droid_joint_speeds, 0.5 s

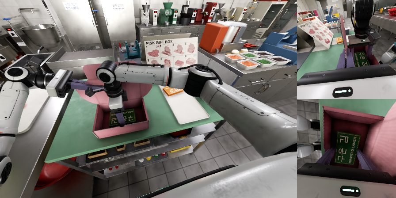R joints 82 5 -84 77 81 -93 -16, 471 30 42, 0 0 -100, 100 -5 0, 87. L joints 53 26 -21 66 104 -94 -68, 556 101 183, -5 -94 -34, -100 5 0, 3. Torso joints 357. Base. Head -15 46. Camera 148 -21 477, 67 -19 -72, -27 -96 0

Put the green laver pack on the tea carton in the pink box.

[-0.01, 0.00, -0.01, 0.00, -0.01, 0.01, -0.02, 0.22, 0.00, 0.00, 0.00, 0.00, 0.00, 0.00, 0.00, 1.00, 0.000, 0.000, 0.000, 0.000, 0.00, 0.00]
